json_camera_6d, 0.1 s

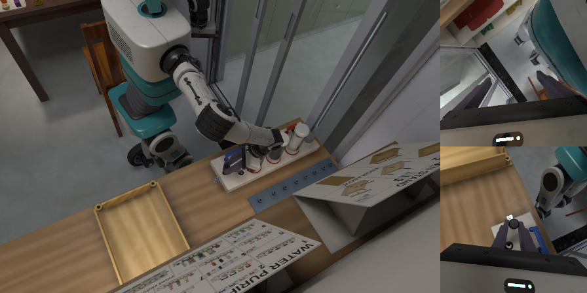R 31 84 1219, -57 42 70, 2 -85 53, 27. L -96 -389 1333, -8 52 85, -99 2 -11, 128. Base. Camera 1164, 9 -52 -85
{"right": {"position": [0.031, 0.084, 1.219], "rotation": [-0.821, -0.316, -0.475, 0.021, -0.849, 0.529], "gripper": 0.027}, "left": {"position": [-0.096, -0.389, 1.333], "rotation": [0.076, 0.853, -0.517, -0.994, 0.021, -0.111], "gripper": 0.128}, "base": [0.000, 0.000, 0.000]}

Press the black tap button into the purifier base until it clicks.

{"right": {"position": [0.030, 0.084, 1.219], "rotation": [-0.822, -0.317, -0.474, 0.023, -0.849, 0.528], "gripper": 0.000}, "left": {"position": [-0.096, -0.389, 1.333], "rotation": [0.076, 0.853, -0.517, -0.994, 0.021, -0.112], "gripper": 0.128}, "base": [0.000, 0.000, 0.000]}
